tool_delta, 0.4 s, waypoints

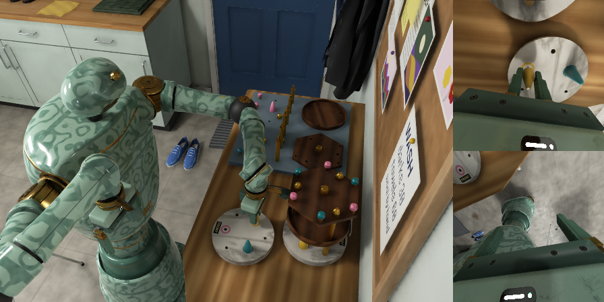R -291 771 503, 0 100 0, -41 0 -91, 110. L 41 957 657, 0 100 0, -43 0 -90, 24. Base. Camera 1016, -4 71 70, 100 5 0

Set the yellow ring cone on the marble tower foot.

R500500500 L499498500500500500476 B500500500
